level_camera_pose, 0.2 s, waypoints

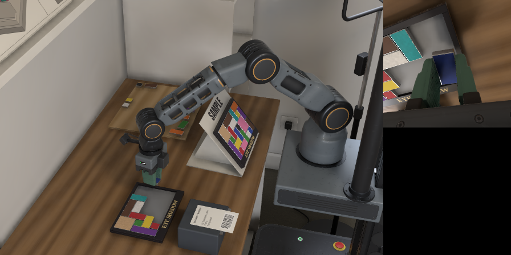R -109 1049 1260, 0 100 0, 43 0 90, 22. Base. Camera 1111, 0 57 82, 100 -1 0
R473762565500600500543500590022 B500500500

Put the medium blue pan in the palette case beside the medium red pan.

R472764552500600500535500594000
